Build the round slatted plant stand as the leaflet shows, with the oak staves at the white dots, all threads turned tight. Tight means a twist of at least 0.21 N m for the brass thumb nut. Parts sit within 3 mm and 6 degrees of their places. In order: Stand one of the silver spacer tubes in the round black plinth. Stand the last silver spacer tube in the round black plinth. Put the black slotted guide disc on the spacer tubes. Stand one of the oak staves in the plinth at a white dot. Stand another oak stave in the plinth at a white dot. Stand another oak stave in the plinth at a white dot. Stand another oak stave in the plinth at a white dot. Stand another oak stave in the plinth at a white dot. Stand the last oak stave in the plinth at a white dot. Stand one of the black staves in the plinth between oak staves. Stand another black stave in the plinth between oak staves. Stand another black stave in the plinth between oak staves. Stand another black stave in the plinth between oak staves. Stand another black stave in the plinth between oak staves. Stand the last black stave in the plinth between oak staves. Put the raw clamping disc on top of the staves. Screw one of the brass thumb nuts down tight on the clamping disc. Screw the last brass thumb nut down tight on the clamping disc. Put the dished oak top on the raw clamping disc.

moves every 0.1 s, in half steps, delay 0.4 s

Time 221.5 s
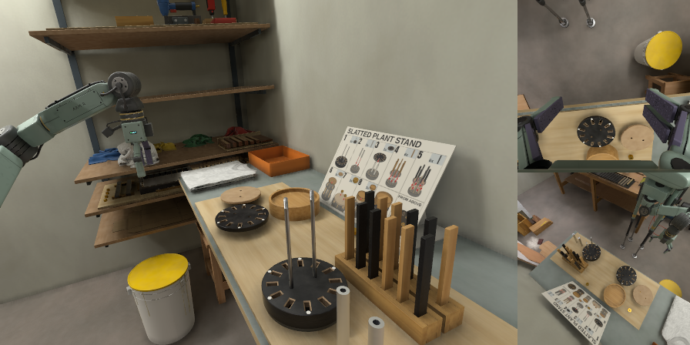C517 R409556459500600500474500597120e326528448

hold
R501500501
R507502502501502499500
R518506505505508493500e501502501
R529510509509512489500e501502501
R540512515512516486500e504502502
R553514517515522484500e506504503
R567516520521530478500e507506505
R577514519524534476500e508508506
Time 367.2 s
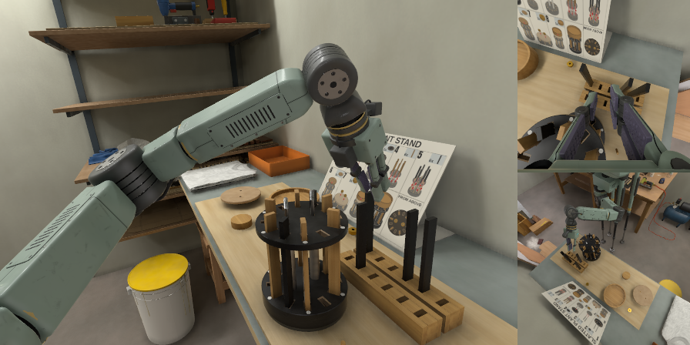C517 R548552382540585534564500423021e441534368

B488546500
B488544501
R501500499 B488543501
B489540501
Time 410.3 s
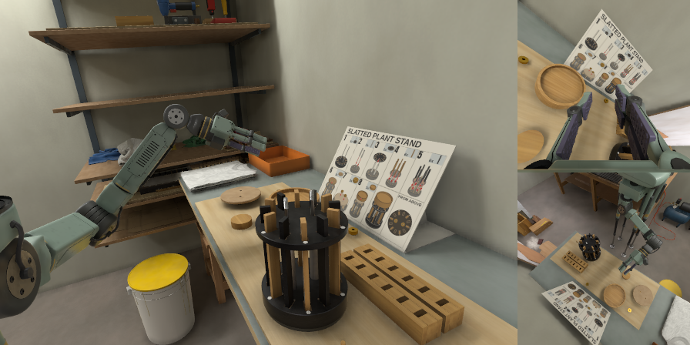C517 R493550466588546512543434439038e382580425

R432566559475486482500
R432564559475486482500
R430564560475486482500
R429566562474486480500
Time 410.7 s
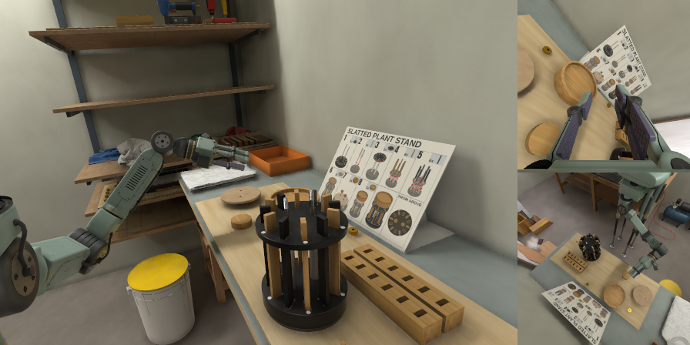C517 R478563479593535514537418456038e374596418

R430564560477486480500
R430566560477486480500
R433564560477486480500
R436564558475486482500
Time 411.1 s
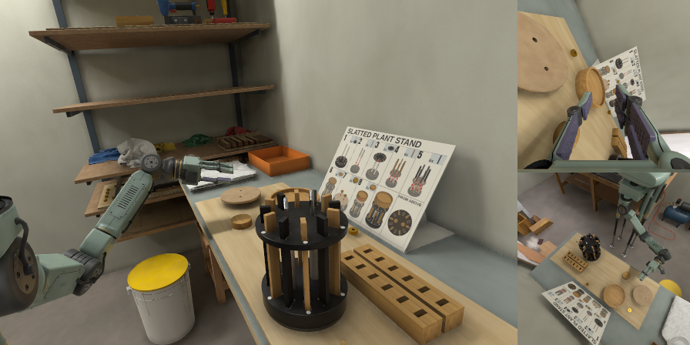C517 R464577491595525518529407475038e371607411

R457564547481488485500
R481562536486492491500
R507552523493496495500
R516540512
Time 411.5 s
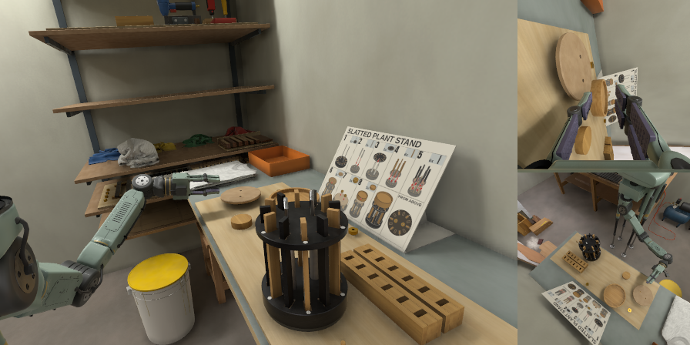C517 R450590504596514524516401494038e370612407

R514522504
hold
hold
R500500500
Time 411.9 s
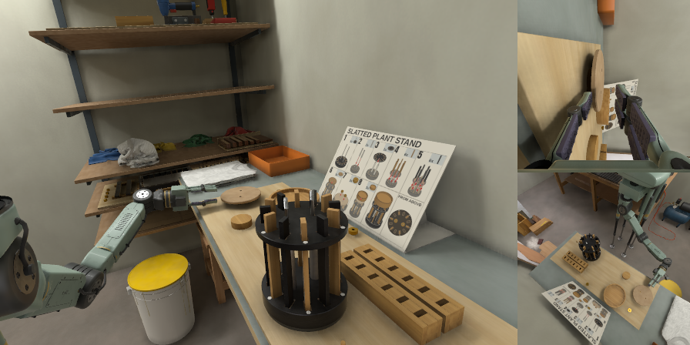C517 R447602510596510527510401503038e373614406

hold
hold
hold
R511500501
R524500503500498500500
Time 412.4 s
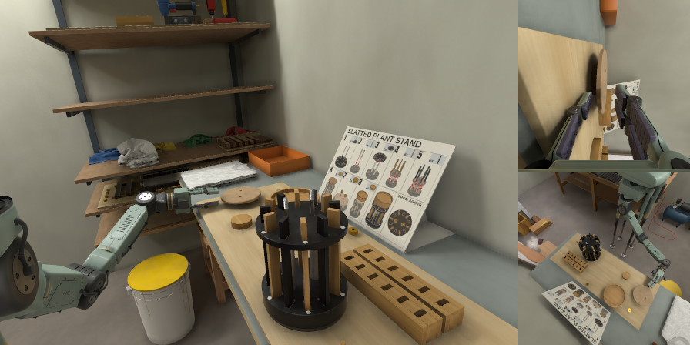C517 R448604511596510528510401503038e374614406

R531500504
R527500506
R515500505
hold
hold
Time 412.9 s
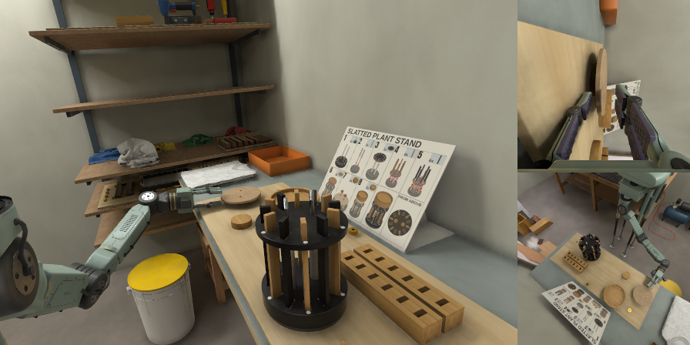C517 R451604511595510528510401503038e375614407

hold
R500500500500500500462
hold
hold
hold
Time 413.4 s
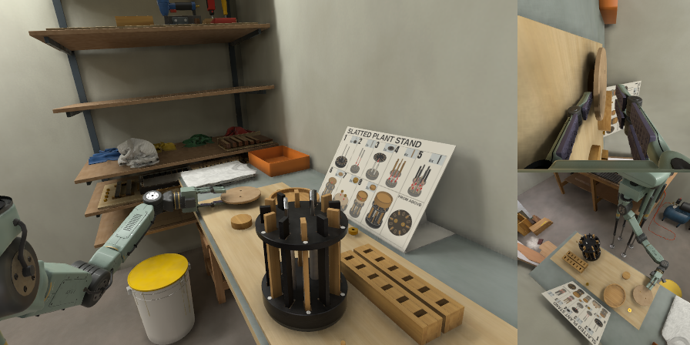C517 R454604512595510528510401503038e377614407

hold
hold
hold
hold
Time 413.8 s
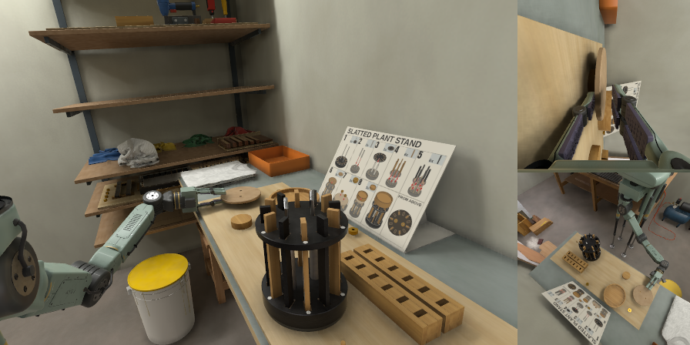C517 R454604512595510528510401503022e377614407

hold
hold
hold
hold
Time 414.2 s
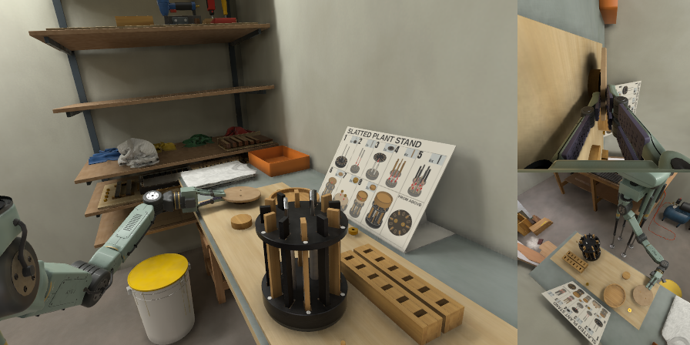C517 R454604512595510528510401503009e377614407

R500480500
R500458497
R502438485500504500500
R507432466500510497500
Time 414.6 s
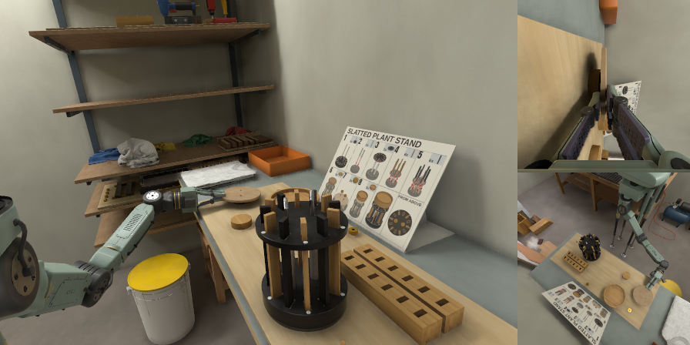C517 R454604512595510528510401503008e377614407

R514428444500516497500
R516424426500522497500
R518422416500526497500
R520422415502526496500
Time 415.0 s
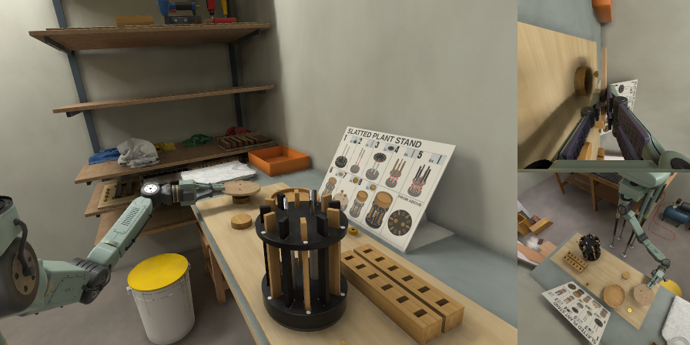C517 R454595510596511527511401503008e375612408

R520426417500526494500
R520424415499526496500
R520422415500526497500
R518422416500526497500
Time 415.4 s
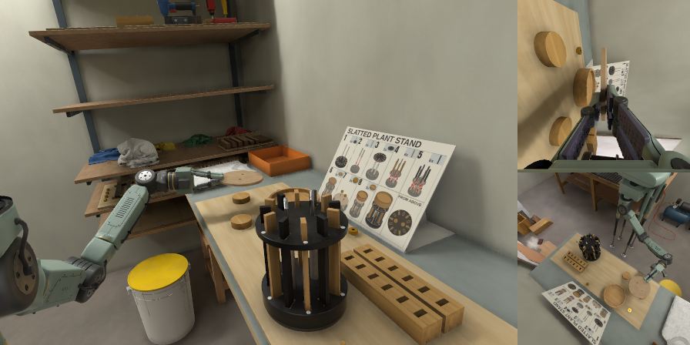C517 R458579495599510512510400501008e372611409

R518424416499526496500
R520422415499526496500
R521424413502526496500
R523428412502526496500
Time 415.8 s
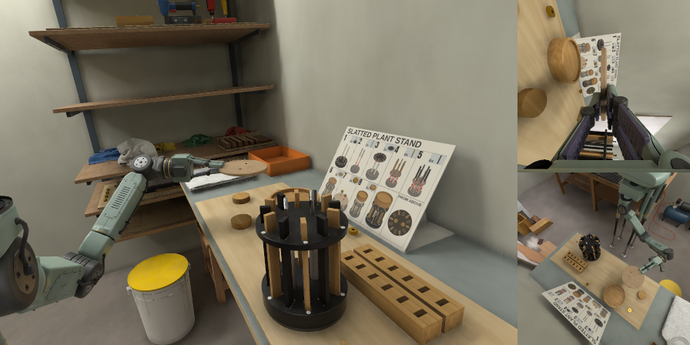C517 R462562475599508492508400500008e371607411

R530440408499526496500
R536456405497526497500
R546474399499528496500
R549490399499526496500
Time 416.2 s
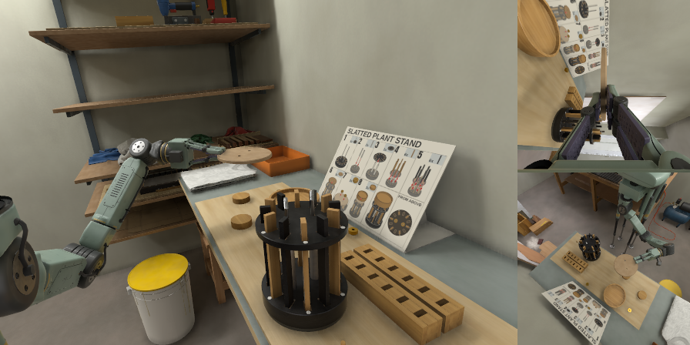C517 R466548459597506476506400498008e372604413

R553506401497526497500
R554512402497526497500
R556516404497524497500
R557518402500524497500
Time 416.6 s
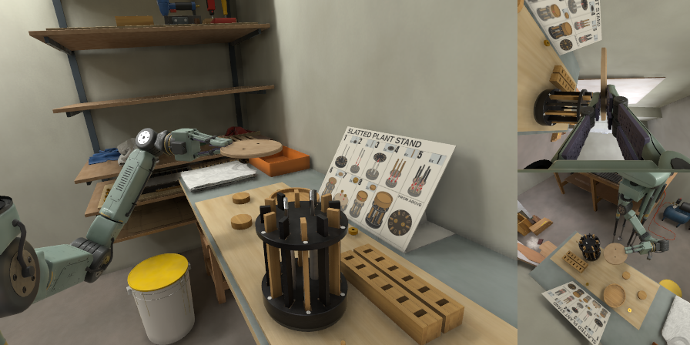C517 R474540439591504459504400498008e376601416

R556518404500524497500
R556518404497526497500
R551516410497522497500
R546516420499520499500
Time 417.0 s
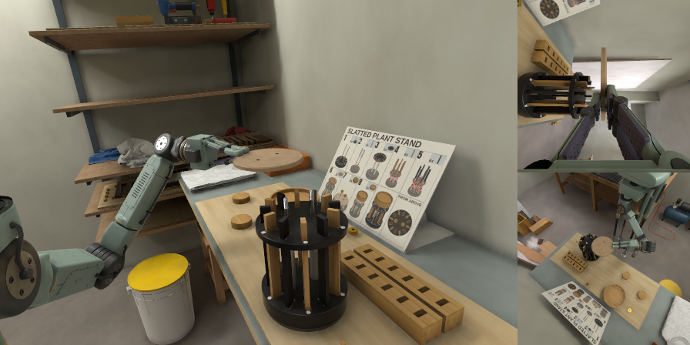C517 R485543419582502443502400499008e384606414

R533514444499514499500
R520516466499510499500
R509510486
hold
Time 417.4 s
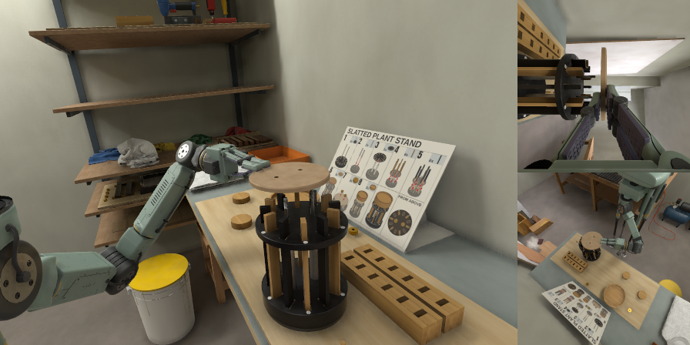C517 R496546399572501430500400500008e394609413

hold
hold
hold
hold
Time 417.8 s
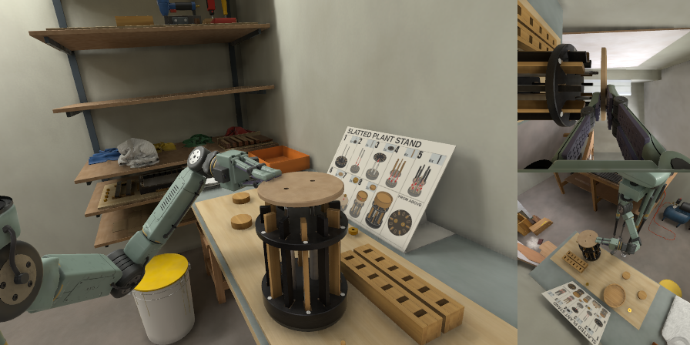C517 R500549393567500426500400500008e399611412

hold
R497502500
R494504500
R494508500
R497508500
R499508499
R500508500
R500508500
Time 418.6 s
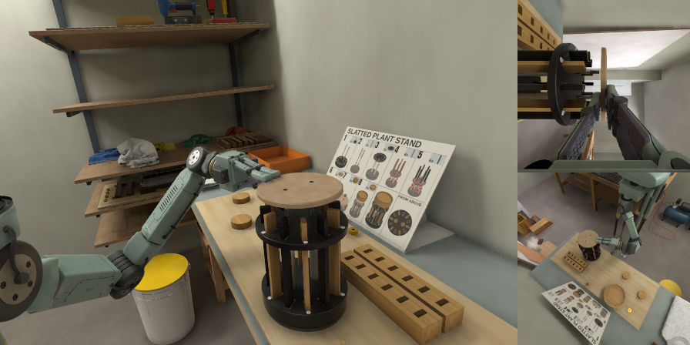C517 R500550393567500426500400500008e398611411

R500508500
hold
hold
hold
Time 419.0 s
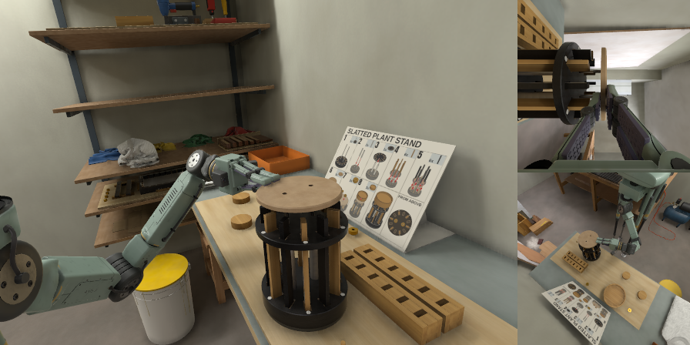C517 R499551393567500426499400500008e398613410

R500502500
R500508500
R500510500
R500510500
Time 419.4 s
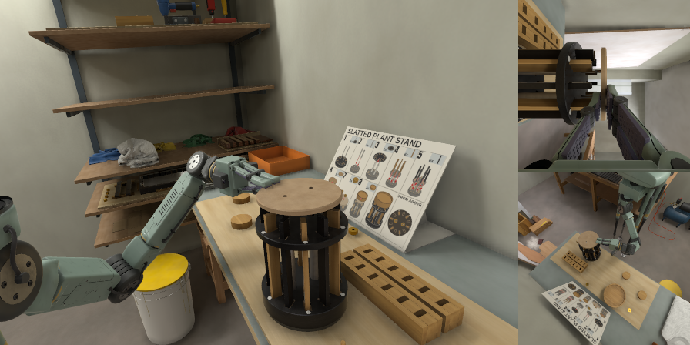C517 R499552393567500426500400500008e398613410

R500510500
R500512500
R500510500
R500506500
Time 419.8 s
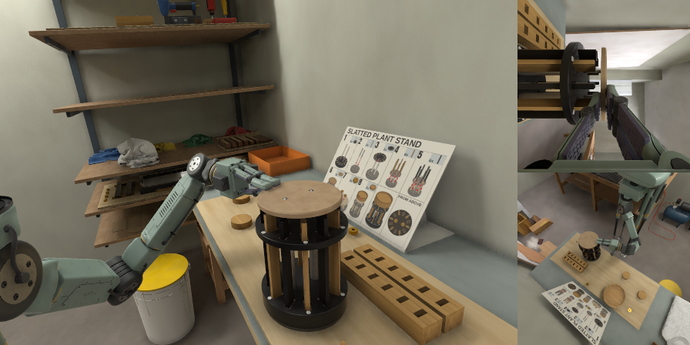C517 R499554393567500426500400500008e397614409

hold
hold
R500500500500500500512
hold
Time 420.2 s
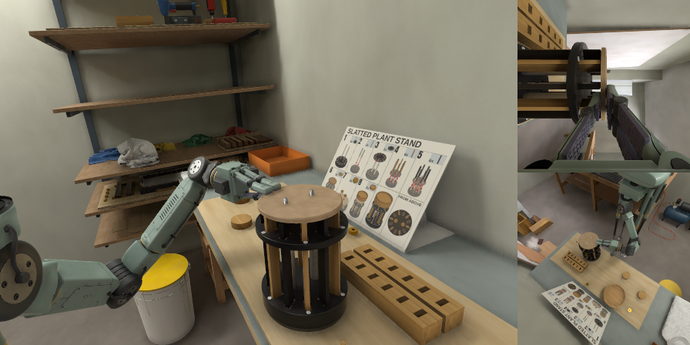C517 R500556393567500426500400500008e397616408

hold
hold
hold
hold
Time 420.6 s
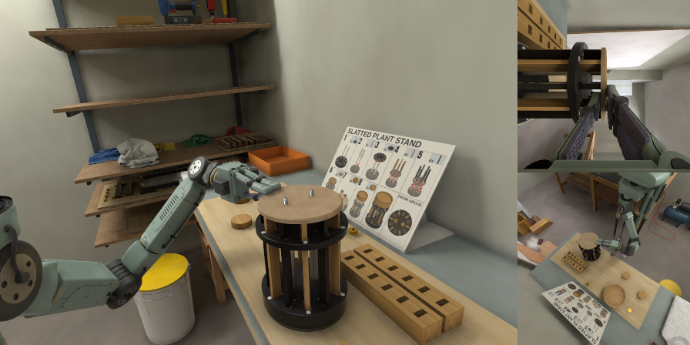C517 R499556393567500426500400500013e397616408

R484500518
R469500534500500500524
R464496541501502501500
R471492534506506503500
R488482519514512506500
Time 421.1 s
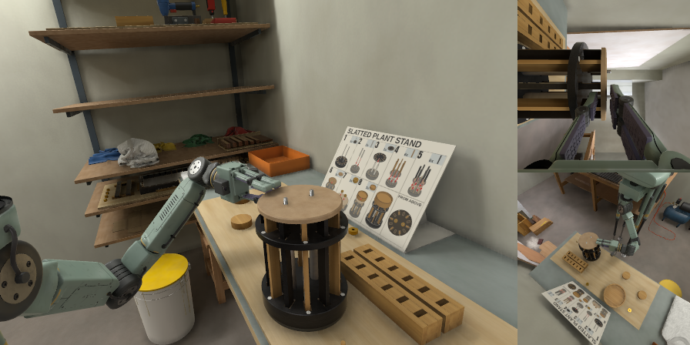C517 R499556393567500426500400500021e397616408

R503470503521516508500
R512458492526522508500
R516454491529524511500
R516454491529526511500
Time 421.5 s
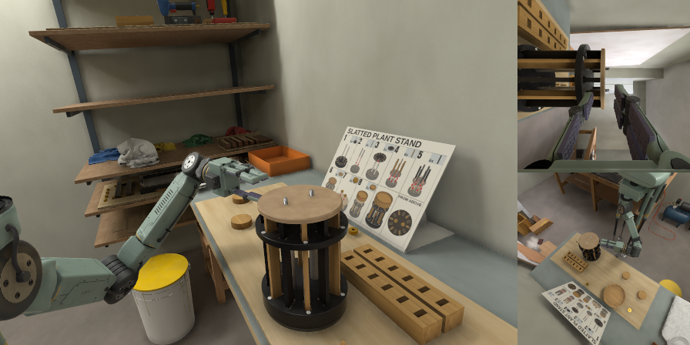C517 R493555400565503424501400498039e394613410

R516456491531526510500
R520460490531526510500
R525468486529524511500
R531476483529526511500
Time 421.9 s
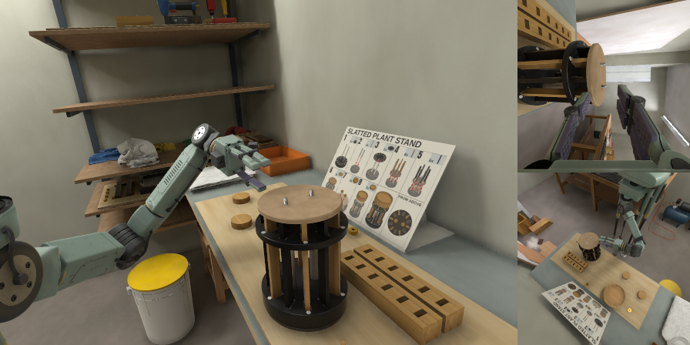C517 R495547399552522417506403478045e401596420

R533486483526528511500e558396496
R541492482526530511500e556388487
R542498481526528511500e556388479
R543500479526528511500e565402465
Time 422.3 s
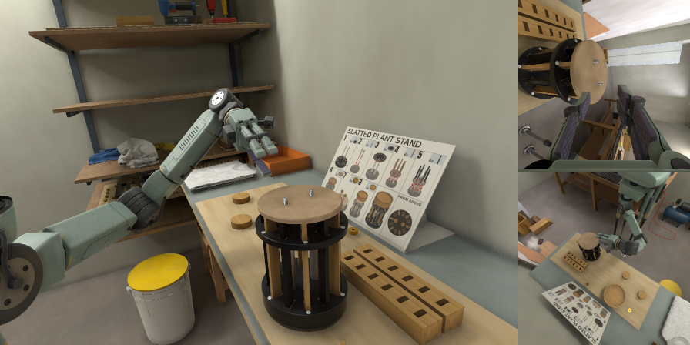C517 R499539397533543416507410456045e413574425

R542502481525526510500e564410458
R533504483519520507500e551428461
R523500490515514505500e533440468
Re515464484
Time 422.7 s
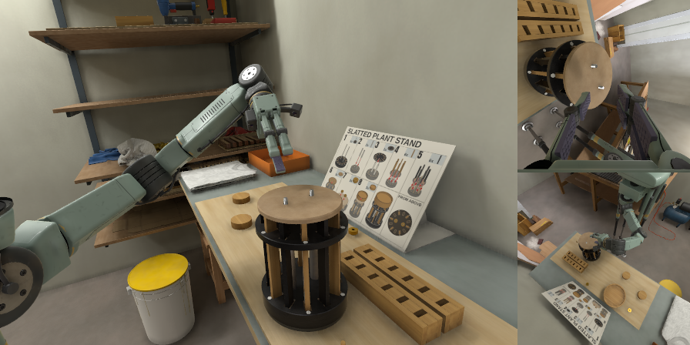C517 R508537393511561421503421439045e426552422

R504500499
hold
R500500500500500500500
R500500500
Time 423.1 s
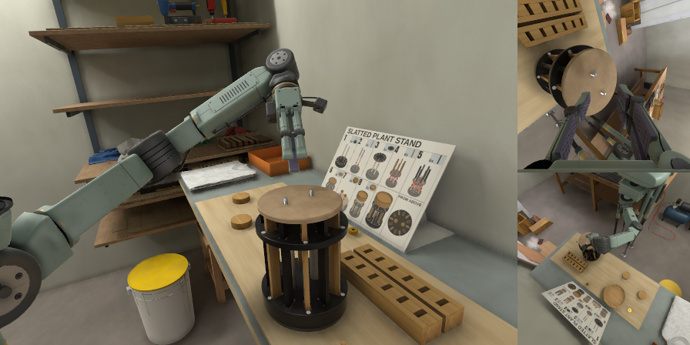C517 R514538390497570429498429430045e437536414

hold
hold
B503503500
B508509500
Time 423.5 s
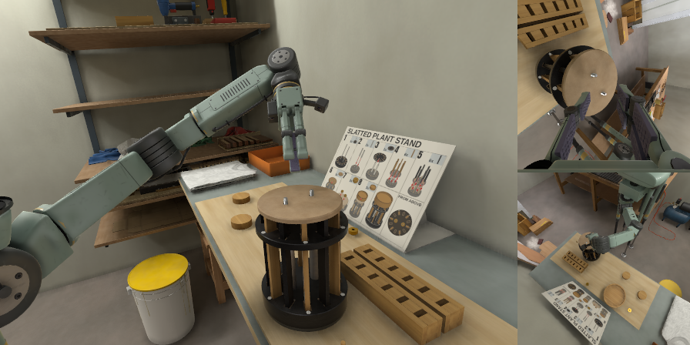C517 R514538390497571429498429429045e437534414

B513517500
B518524500
B523530499
B527535499
B530538499
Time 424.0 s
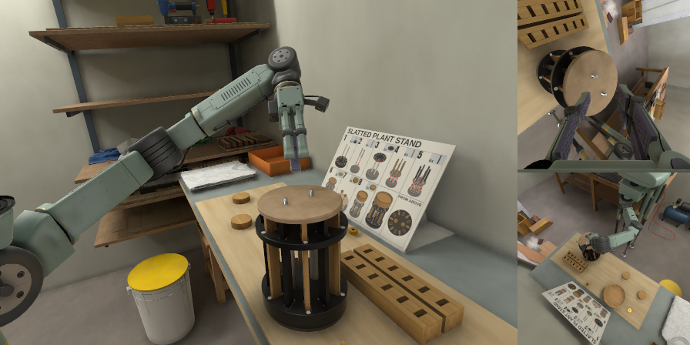C517 R515537391497571429498429429045e438534415

B531540500
B532541500
B532542499
B531540499
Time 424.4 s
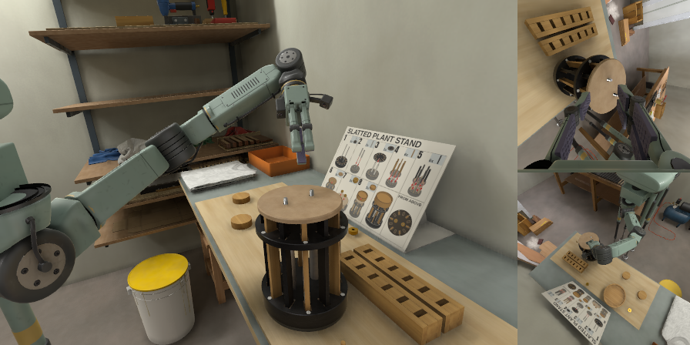C517 R520538405497571429497429429045e443534429

B529537499
B526534500
B521528500
B517522500
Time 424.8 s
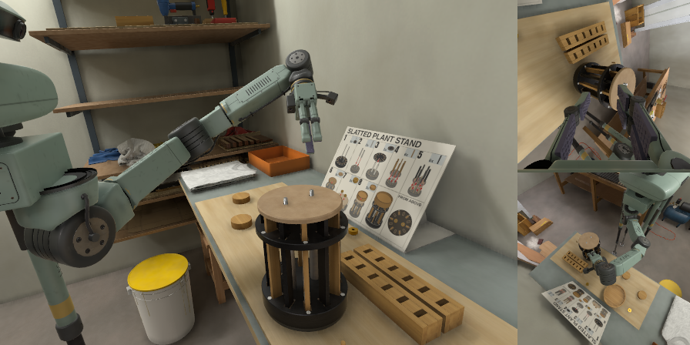C517 R529538425497571429497429429045e452534449

B512516500
B507508500
hold
hold
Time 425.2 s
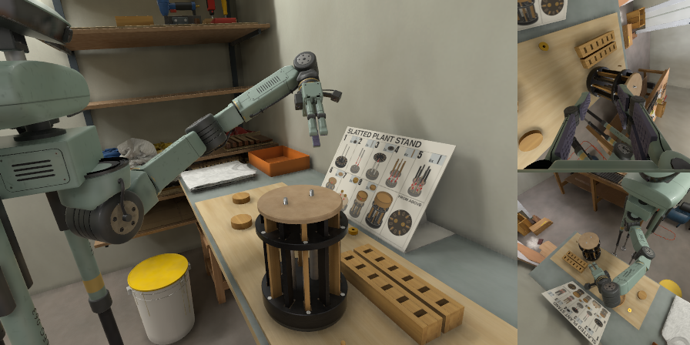C517 R535538442497571429497429429045e458534465

hold
hold
hold
hold
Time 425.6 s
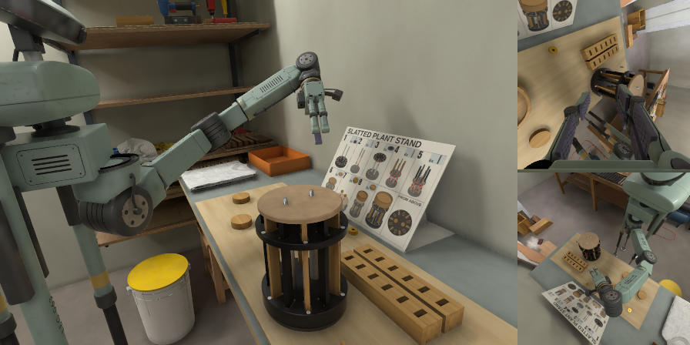C517 R538538447497571429497429430045e461534471

R507516496507506496500e497494497
R515538492515512492500e499488496
R523558490522520486500e504494496
R529574487529524482500
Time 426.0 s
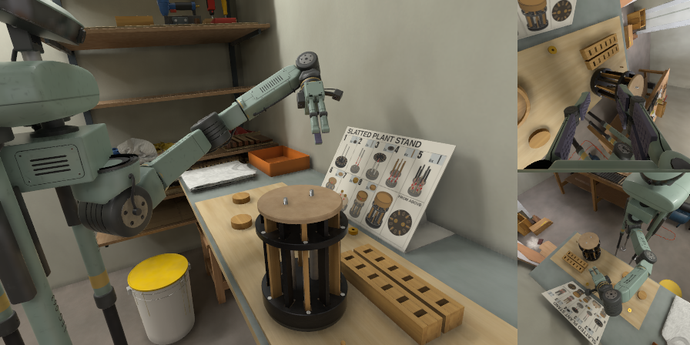C517 R537538447497571429497429429045e461534470

R533582486534528480500
R533584486534528480500
R533584486532530482500
R535588485533532483500
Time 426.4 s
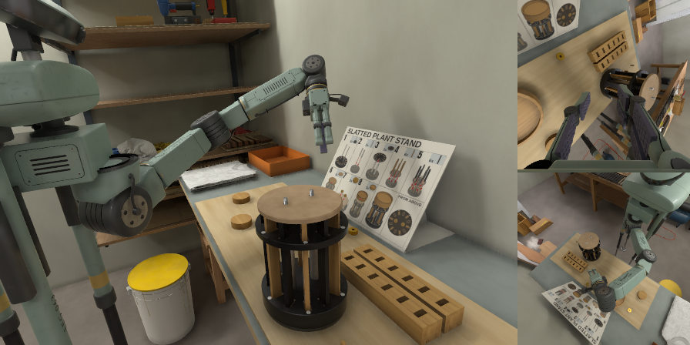C517 R541547445496579439484439423045e461533470

R535584485533532486500
R535584485535532488500
R535584485536532489500
R533584486534532490500
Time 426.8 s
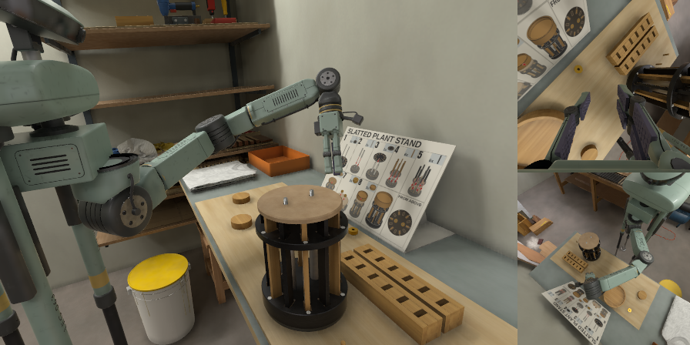C517 R548565442496591460460462417045e464536469

R532580487530528492500
R526576490524524494500
R515564492514514495500
R506550497507506496500
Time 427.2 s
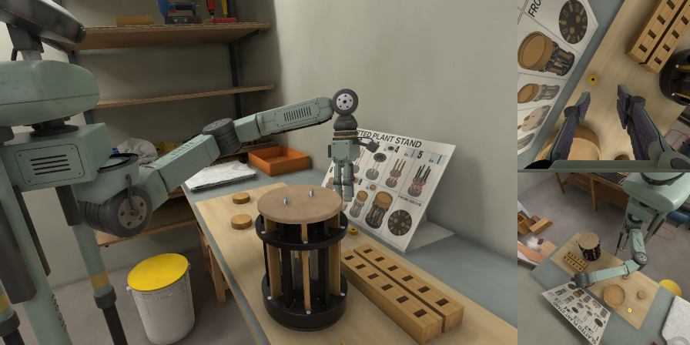C517 R555582439497599485439486422045e469538466

R501526501
R499508501500500500500
hold
hold
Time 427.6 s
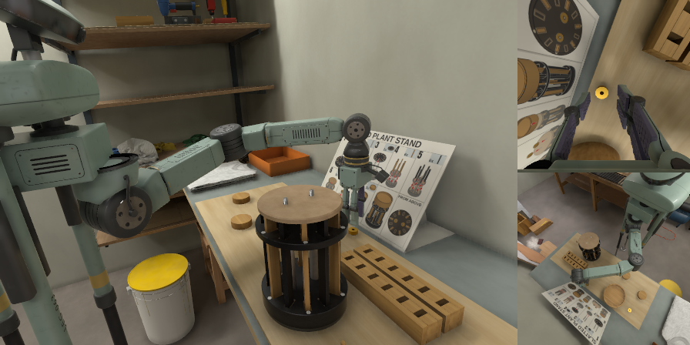C517 R560597437500600500428499431045e474542463

hold
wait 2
R498512504
R495524510
R494530511
